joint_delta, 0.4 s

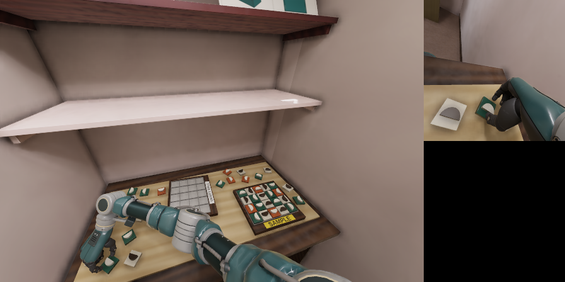R joints 55 0 -53 48 78 -86 -86, 549 117 49, 1 1 -100, -52 86 0, 17, tips 15 24 124, 15 70 126, 6 44 75, -10 40 66, -21 39 59. Torso joints 764. Base. Camera 128 -55 692, 70 -52 -49, -60 -80 0

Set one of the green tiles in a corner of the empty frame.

R496493499480497509484488t500508501i501489500m500500500r500500500l500500500
